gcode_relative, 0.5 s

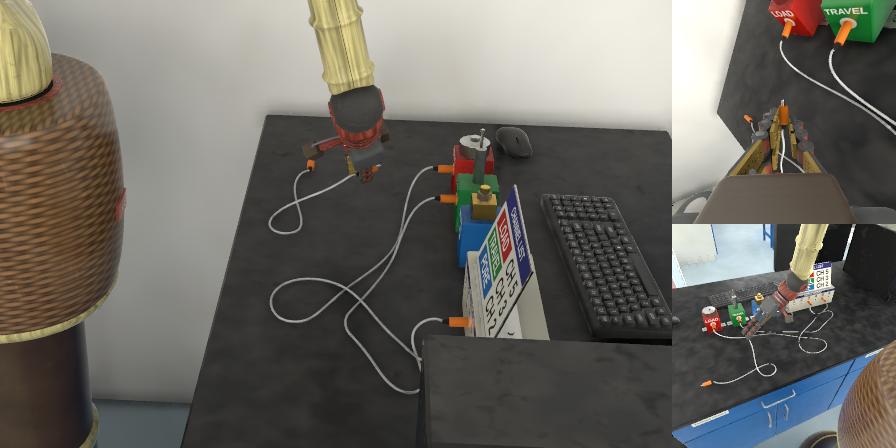R 570 262 102, 6 69 -72, 41 -68 -61, 12. Base. Camera 544 -1492 964, -1 87 -48, 100 2 2

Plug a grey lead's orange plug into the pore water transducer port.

G91 G1 X38.4 Y-57.5 Z-5.6 A-23.7 B4.9 C-14.9 S0.5
